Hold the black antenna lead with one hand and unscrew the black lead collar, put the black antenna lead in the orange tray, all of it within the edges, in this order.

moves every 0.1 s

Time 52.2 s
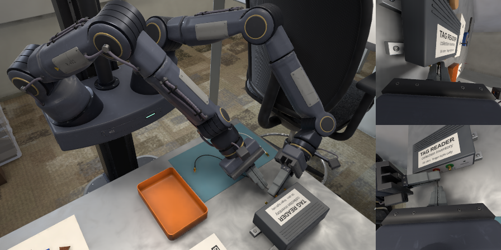C542 R551657362560573467424539448001e465554384 L554656354440552439456415471010e549569429

hold
hold
L499499500
L499500500506500492500
L499501500514500480500
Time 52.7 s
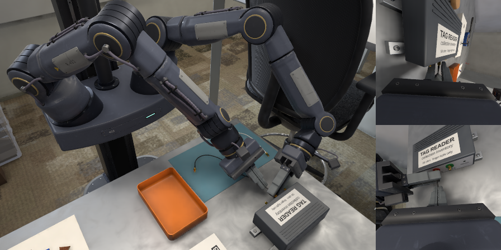C542 R551657362560573467424539448001e465554384 L554656354442556440453417468014e548568428

L498501501522500468500
L499502502528500461500
L501500502528500460500
L502498501525500463500
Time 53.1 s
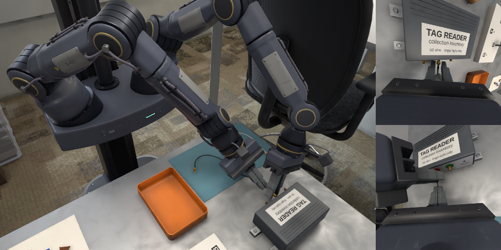C542 R551657362560573467424539448001e465554384 L554657355480592467423464447014e525549415

L502498502518500473486
L501498501510500486500
hold
hold
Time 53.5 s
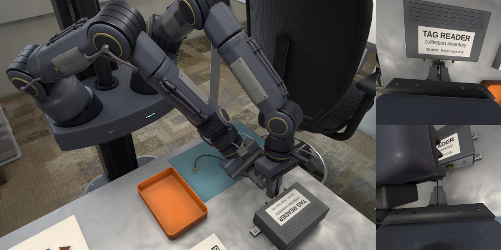C542 R551657362560573467424539448001e465554384 L555656355503598482418493444008e509548407

L499500500500500499500
hold
L498501500495500507500
L497501500487500519500
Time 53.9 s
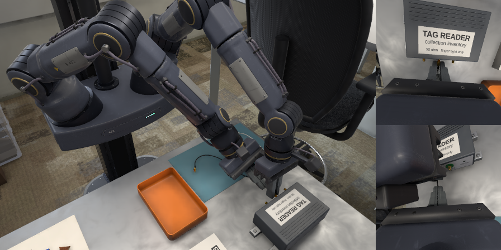C542 R551657362560573467424539448001e465554384 L555657355501598480418490444007e511548408

R499500501 L495501500479500531500
R498499502 L494501500474500539500
L494499500472500540500
R498499502 L495499500475500537500
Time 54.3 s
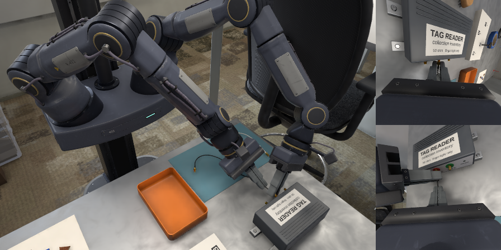C542 R551657363560573467424539448001e465554384 L554656355462580453433441455007e540557425

L496498501482500527500
R497499501 L496499501491500514500
hold
L497500501500500500500
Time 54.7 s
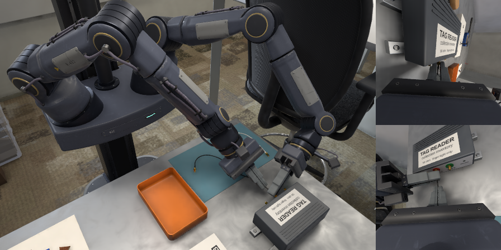C542 R551657363560572467424539448001e465554383 L554656354441552439456415470007e549569430

hold
hold
L499499501500500500500
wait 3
L499499501500500500510
L499499501500500500507
hold
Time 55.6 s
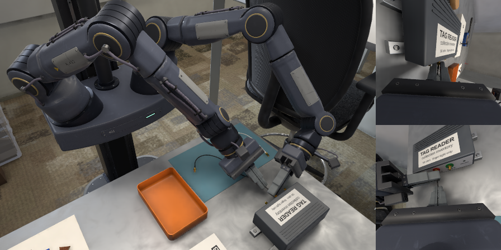C542 R551657363560572466424539448001e465554384 L554656354441552439456415470007e549569430

hold
hold
hold
L498499499503500496500
